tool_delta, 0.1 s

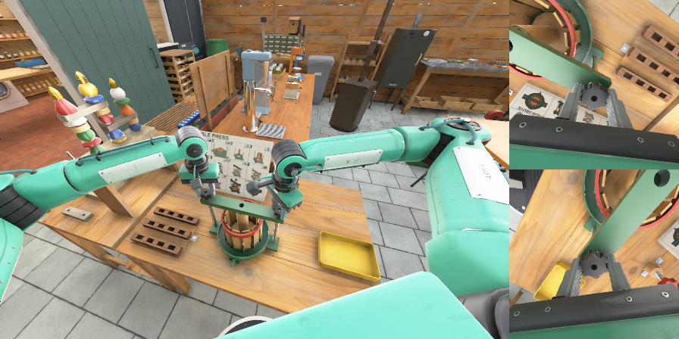R 79 456 311, 0 100 0, -51 0 86, 35. L -168 458 383, 0 100 1, -100 0 -5, 35. Base. Camera 699, 0 67 74, 100 0 0

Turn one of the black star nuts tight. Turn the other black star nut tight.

R500499500500500502516 L501499500500500501516 B500500500
